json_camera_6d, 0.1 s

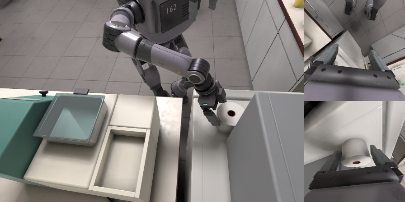R 249 38 656, 53 62 58, 41 -79 46, 94. L 198 -350 687, 12 56 82, 80 -54 26, 94. Camera 648, -12 -56 -82
{"right": {"position": [0.249, 0.038, 0.656], "rotation": [-0.743, 0.002, 0.669, 0.411, -0.788, 0.459], "gripper": 0.094}, "left": {"position": [0.198, -0.350, 0.687], "rotation": [-0.588, -0.626, 0.512, 0.800, -0.542, 0.256], "gripper": 0.094}}

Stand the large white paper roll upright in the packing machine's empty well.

{"right": {"position": [0.249, 0.038, 0.657], "rotation": [-0.730, -0.001, 0.684, 0.427, -0.782, 0.454], "gripper": 0.094}, "left": {"position": [0.198, -0.350, 0.687], "rotation": [-0.588, -0.626, 0.512, 0.800, -0.542, 0.256], "gripper": 0.094}}
